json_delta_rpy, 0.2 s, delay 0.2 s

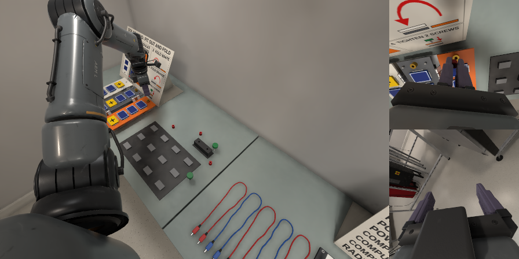R -416 -257 949, -78 -20 -59, 15 86 -49, 94. L 173 822 878, 0 0 -100, 5 -100 1, 12. Base. Head 71 52. Camera 184 72 1462, 20 59 -78, 95 -32 0

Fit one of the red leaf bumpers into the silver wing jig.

{"left": {"position": {"x": -13.2, "y": 22.5, "z": -2.0}, "rotation": {"roll": -0.2, "pitch": -0.1, "yaw": -2.5}, "grip": 0.00}}
